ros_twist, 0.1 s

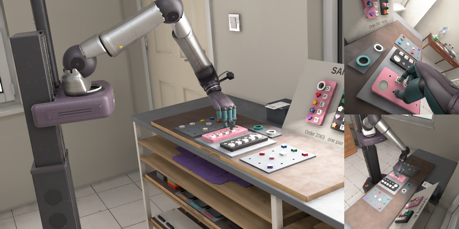R 572 39 65, 1 -2 -100, 32 -95 2, 12, tips 15 27 125, 15 64 124, 7 43 74, -10 41 66, -22 39 60. Base. Camera 145 -1604 639, 12 95 -29, 98 -16 -10

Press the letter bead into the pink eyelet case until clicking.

twist: {linear: {x: 0.001, y: 0.000, z: 0.040}, angular: {x: 0.00, y: 0.00, z: 0.00}}
gripper: {position: 0.014}
thumb: {thumb_x: 0.000, thumb_y: 0.000, thumb_z: 0.000}
index: {index_x: 0.000, index_y: 0.017, index_z: 0.003}
middle: {middle_x: 0.000, middle_y: 0.000, middle_z: 0.000}
ring: {ring_x: 0.000, ring_y: 0.000, ring_z: 0.000}
little: {little_x: 0.000, little_y: 0.000, little_z: 0.000}
cmd_vel: {linear: {x: 0.000, y: 0.000}, angular: {z: 0.00}}
